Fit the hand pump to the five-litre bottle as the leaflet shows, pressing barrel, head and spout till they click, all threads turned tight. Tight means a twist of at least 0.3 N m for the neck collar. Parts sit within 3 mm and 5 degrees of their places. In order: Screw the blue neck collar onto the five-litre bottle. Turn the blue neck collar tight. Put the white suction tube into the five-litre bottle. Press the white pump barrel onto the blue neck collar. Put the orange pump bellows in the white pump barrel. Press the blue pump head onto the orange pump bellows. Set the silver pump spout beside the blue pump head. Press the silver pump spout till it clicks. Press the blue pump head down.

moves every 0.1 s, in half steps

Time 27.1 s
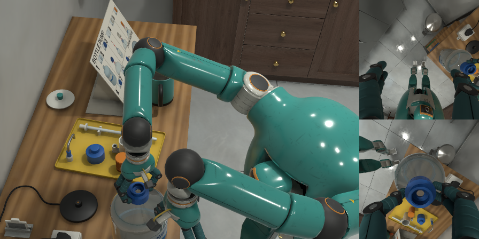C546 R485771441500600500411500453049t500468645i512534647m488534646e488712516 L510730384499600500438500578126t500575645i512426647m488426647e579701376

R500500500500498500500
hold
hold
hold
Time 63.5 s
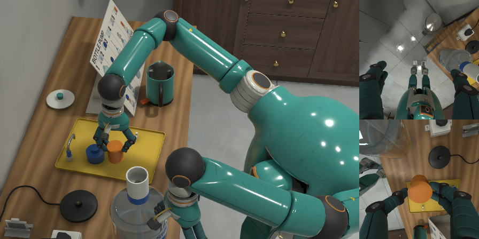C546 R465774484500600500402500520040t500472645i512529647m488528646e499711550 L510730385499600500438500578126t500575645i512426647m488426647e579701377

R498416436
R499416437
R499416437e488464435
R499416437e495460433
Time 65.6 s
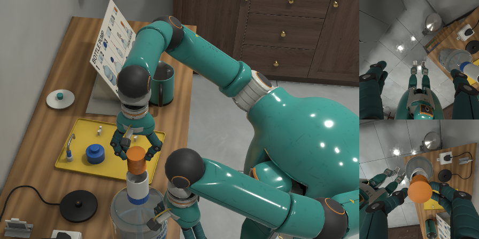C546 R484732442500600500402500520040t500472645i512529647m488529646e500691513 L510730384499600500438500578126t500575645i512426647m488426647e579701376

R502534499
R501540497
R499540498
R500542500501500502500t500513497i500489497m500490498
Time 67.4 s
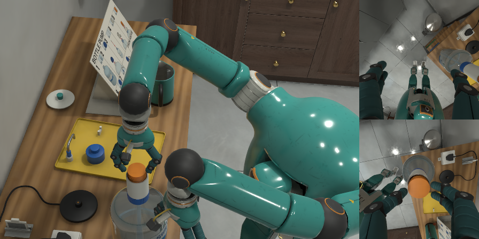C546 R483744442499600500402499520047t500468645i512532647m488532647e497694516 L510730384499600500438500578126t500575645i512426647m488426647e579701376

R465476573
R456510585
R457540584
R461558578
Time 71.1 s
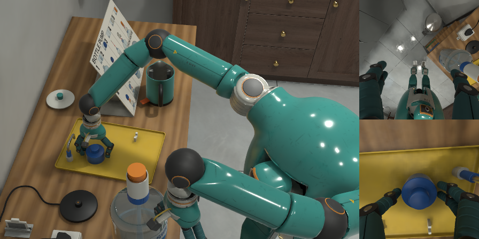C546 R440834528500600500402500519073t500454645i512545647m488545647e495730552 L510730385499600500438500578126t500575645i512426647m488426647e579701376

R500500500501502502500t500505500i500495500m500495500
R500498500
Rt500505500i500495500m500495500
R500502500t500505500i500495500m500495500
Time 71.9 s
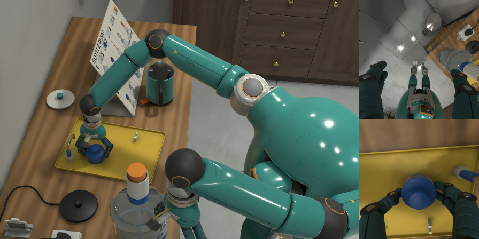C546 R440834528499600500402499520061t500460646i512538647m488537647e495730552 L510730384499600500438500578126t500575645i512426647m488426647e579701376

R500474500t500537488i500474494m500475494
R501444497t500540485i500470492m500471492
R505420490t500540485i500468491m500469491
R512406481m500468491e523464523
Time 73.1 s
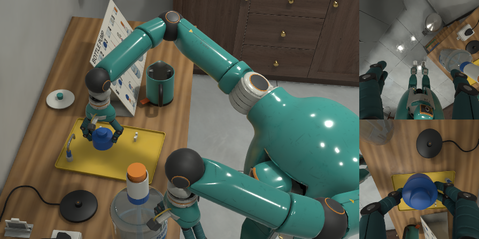C546 R454783502499600500402499520056t500463645i512537646m488537646e503717558 L510730385499600500438500578126t500575645i512426647m488426647e579701376

R534428433
R534426433e492474467
R534426433499500498500e490468464
R534426433
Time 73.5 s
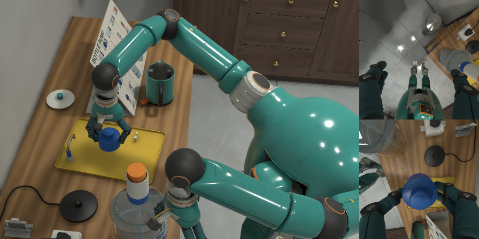C546 R461767487499600500402499521056t500463645i512537646m488537646e500711552 L510730385499600500438500578126t500575645i512426647m488426647e579701376

R534426433
R534428433
R534426433
R536426432
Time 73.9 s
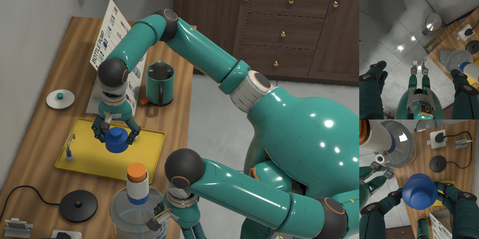C546 R469751472499600500402499521056t500463645i512537646m488537646e498704541 L510730384499600500438500578126t500575645i512426647m488426647e579701376

R535428430e499458440
R535430430
R536432429
R537438426
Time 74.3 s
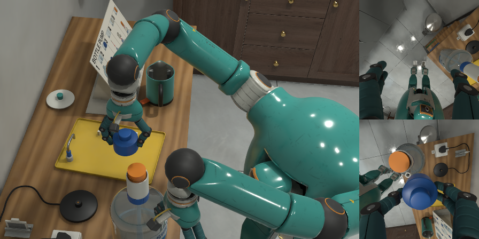C546 R477735456499600500402499521056t500463645i512537646m488537646e498696527 L510730385499600500438500578126t500575645i512426647m488426647e579701376

R536456429
R534474433
R526496447e506486456
R518512464e503494475
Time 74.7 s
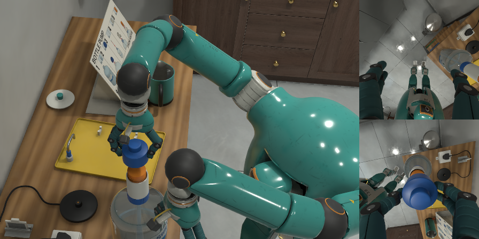C546 R483731443499600501402499521056t500463645i512537646m488537646e500691514 L510730384499600500438500578126t500575645i512426647m488426647e579701376

R509512483e501498490
R502508496
hold
R500500500
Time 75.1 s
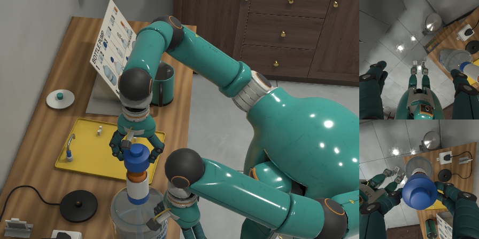C546 R484733441499600500402499521056t500463645i512537646m488537646e500691513 L510730385499600500438500578126t500575645i512426647m488426647e579701376

hold
hold
hold
R501514502
R501528502498500501500
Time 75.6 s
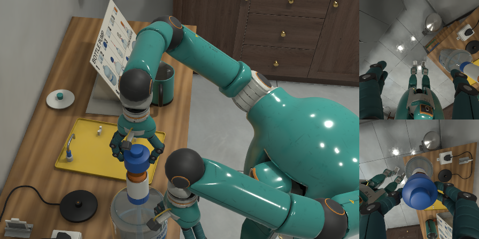C546 R484734441499600500402499521056t500463645i512537646m488537646e499691513 L510730384499600500438500578126t500575645i512426647m488426647e579701376

R499534503
R501532502498500501500
R501532502498500501500
R500532500497500502500
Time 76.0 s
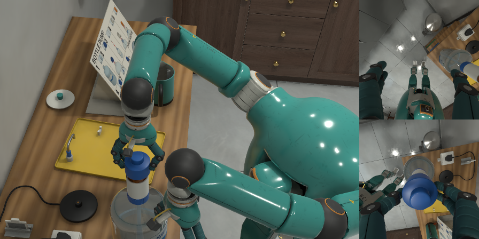C546 R484742442498600499402499521056t500463645i512537646m488537646e498694516 L510730385499600500438500578126t500575645i512426647m488426647e579701376

R500530500
R500528500
R500524500
R501520502500500500500
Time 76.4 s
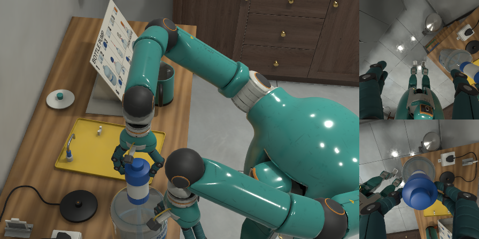C546 R484748442498600498402498521056t500464645i512537646m488537646e496696517 L510730384499600500438500578126t500575645i512426647m488426647e579701376

R501516502
R501520502
R500524500
R498528501
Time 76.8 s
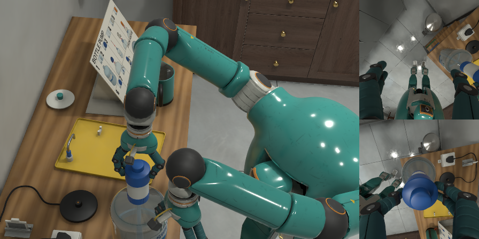C546 R485749442497600497402497521056t500464645i512537646m488537646e496696517 L510730385499600500438500578126t500575645i512426647m488426647e579701376

hold
hold
R499516503e503496501
R499506503e502496496
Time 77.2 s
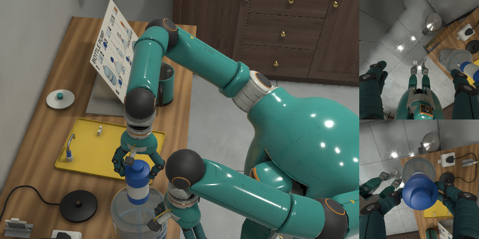C546 R484749441497600497402497521056t500464644i512538646m488537646e496696517 L510731384500600500438500578126t500575645i512426647m488426647e579702376

R499500503
R500494504
R500494504
R499494503
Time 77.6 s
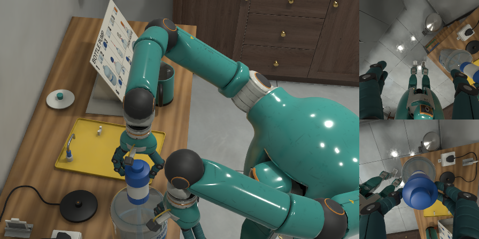C546 R484748441497600498402498521056t500464644i512538646m488537646e496696517 L510730384499600500438500578126t500575645i512426647m488426647e579701376

hold
R501494502
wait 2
R501496502t500521495i500483497m500483497
Rt500499500i500499500m500499500
Rt500499500i500501500m500501500
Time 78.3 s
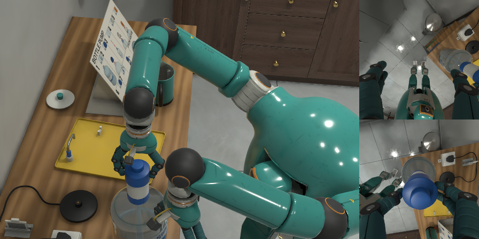C546 R484748442497600498402498521059t500462645i512539647m488538646e497696517 L510730384499600500438500578126t500575645i512426647m488426647e579701376

R501492502t500498500i500502500m500502500
R501470502t500497500i500503500m500503500
R498444501t500493500i500506500m500507500
R496420505t500492500i500506500m500506500
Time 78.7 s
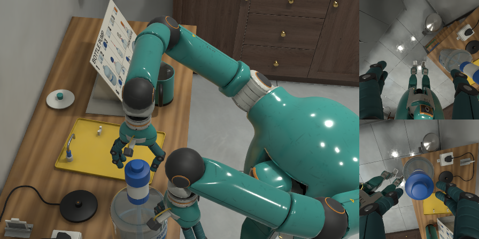C546 R484739442497600497402498521069t500457645i512543647m488543647e498694517 L510730385499600500438500578126t500575645i512426647m488426647e579701376

R489412516t500495500i500503500m500504500
R472438538m500501500e511486514
R456480562t500500501e503502540
R447520574502500499500e495518554
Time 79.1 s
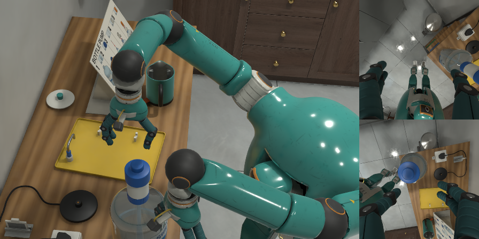C546 R477729452498600497402498521075t500454645i512546647m488545646e500692520 L510730384499600500438500578126t500575645i512426647m488426647e579701376

R445548575
R446562570
R450566568
R452566567
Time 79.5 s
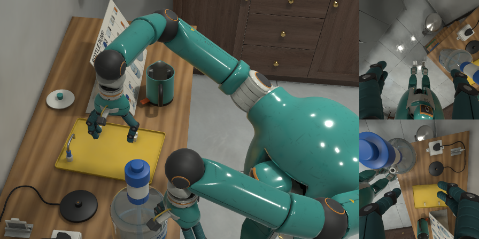C546 R465743468498600498402499521074t500454646i512545647m488545646e498699534 L510730384499600500438500578126t500575645i512426647m488426647e579701376

R452566567
R450568568
R450568568502500499500
R452568567
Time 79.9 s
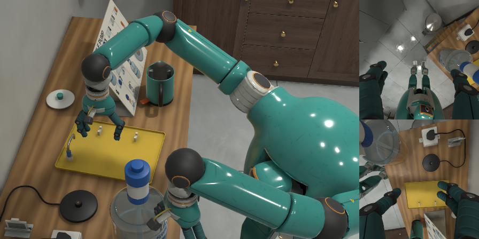C546 R455758483499600499402499520074t500454646i512545647m488545646e498707543 L510730385499600500438500578126t500575645i512426647m488426647e579701376

R452566567e505520532
R451566569501500502500
R452566567
R452568567
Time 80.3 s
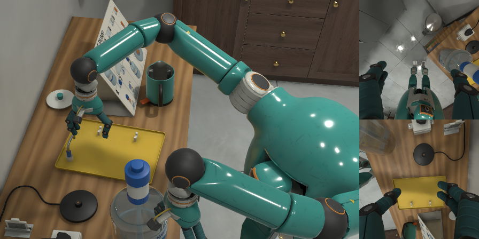C546 R444773498499600499402499520074t500454646i512545647m488545646e498713550 L510730385499600500438500578126t500575645i512426647m488426647e579701376

R450568568
R451566569
R452566567502500499500
R452568567
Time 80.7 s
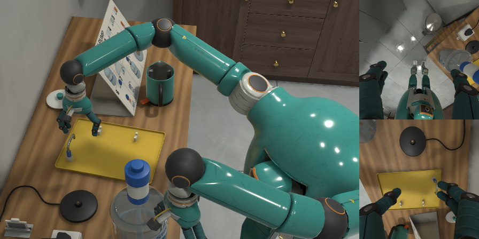C546 R433788513500600500402500520074t500454646i512545647m488545646e497718551 L510730385499600500438500578126t500575645i512426647m488426647e579701376

R453568566
R453570566e482524483
R453570561501500502500
R460568554
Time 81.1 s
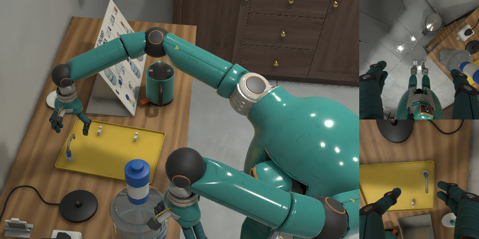C546 R423803527500600500402500520074t500454646i512545647m488545646e493724547 L510730385499600500438500578126t500575645i512426647m488426647e579701376

R470566544
R481556526
R490544511
R498526504
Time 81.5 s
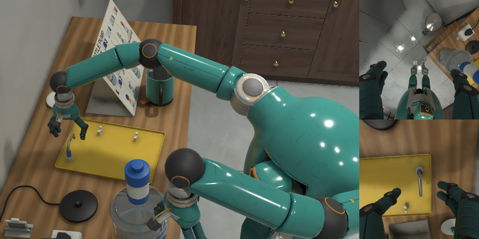C546 R419814532500600500402500520074t500454646i512545647m488545646e489732543 L510730385499600500438500578126t500575645i512426647m488426647e579701376

R498512501
R500504500
hold
hold
R500500500
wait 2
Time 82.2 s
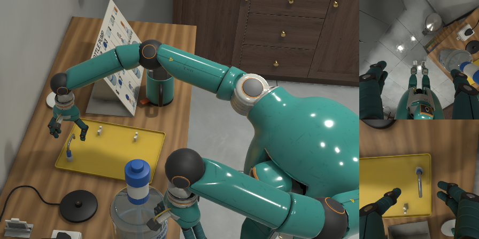C546 R419816532500600500402500520074t500454646i512545647m488545646e489733543 L510730384499600500438500578126t500575645i512426647m488426647e579701376

R498512501t500508500i500492500m500491500
R497522502500498500500t500511500i500488500m500488500
R497524502499498498500t500511500i500488500m500488500
R496518500t500512500i500488500m500488500
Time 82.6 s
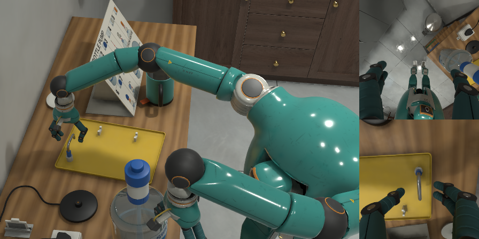C546 R419819532501600500402501519055t500463646i512536647m488535647e488736541 L510730385499600500438500578126t500575645i512426647m488426647e579701376

R499512498t500512500i500488500m500488500
R500508500t500509498i500493499m500493499
Rt500503500i500497500m500498500
Rt500507498i500495499m500495499
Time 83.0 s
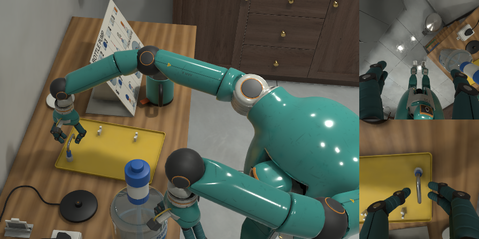C546 R418821532501600500402501519034t500474645i512526646m488525646e488737541 L510730385499600500438500578126t500575645i512426647m488426647e579701376

R500500500t500518494i500486496m500486496
Rt500504499i500497499m500497499
Rt500495502i500502501m500503501
hold
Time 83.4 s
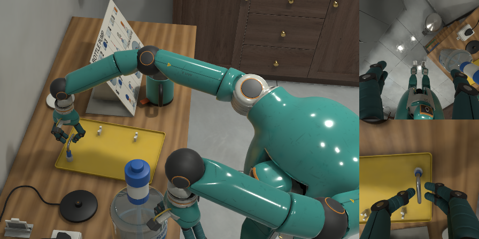C546 R418821532501600500402501519022t500481644i512520645m488520645e488737541 L510730385499600500438500578126t500575645i512426647m488426647e579701376

Rt500500502i500499502m500499502
R500498500
R499498498498500501500t500505500i500495500m500496500
Rt500505500i500494500m500495500
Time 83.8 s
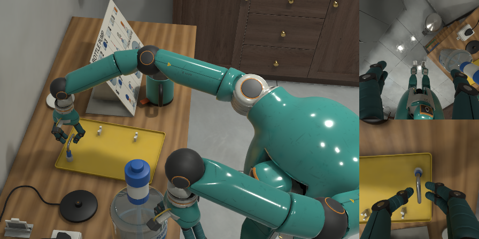C546 R418821532500600499402500519022t500481645i512520647m488520647e488737541 L510730384499600500438500578126t500575645i512426647m488426647e579701376

R500502500t500505500i500494500m500495500
Rt500505500i500495500m500495500
Rt500505500i500494500m500495500
Rt500505500i500494500m500495500
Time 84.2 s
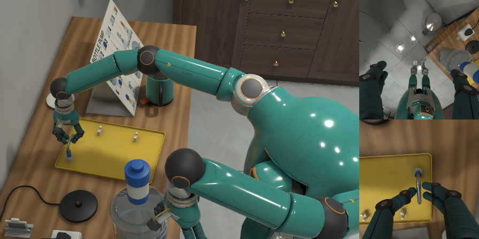C546 R418821532500600499402500519011t500486645i512514647m488515647e488737541 L510730385499600500438500578126t500575645i512426647m488426647e579701376

Rt500505500i500494500m500495500
Rt500500499i500499500m500494500
Rt500504498i500496498m500497498
Rt500510496i500492497m500494497
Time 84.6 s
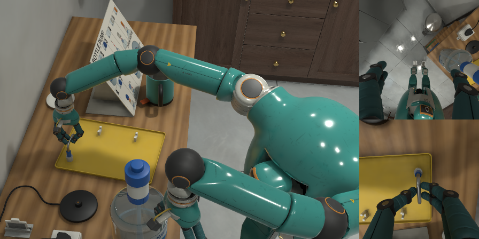C546 R418821532500600499402500519006t500487646i512511647m488510647e488737541 L510730385499600500438500578126t500575645i512426647m488426647e579701376

Rt500516493i500488495m500491496
Rt500516493i500488495m500490496
Rm500489495
R500496500i500487494
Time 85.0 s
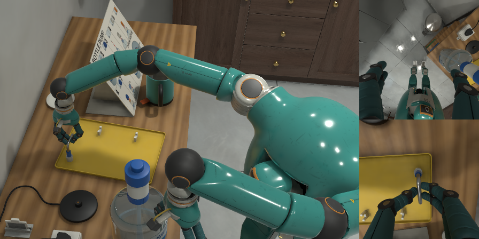C546 R418821532500600499402500519004t500490645i512510647m488511647e488737541 L510730385499600500438500578126t500575645i512426647m488426647e579701376

R503474498
R511446491e511456514
R528430473500498500500
R543422455
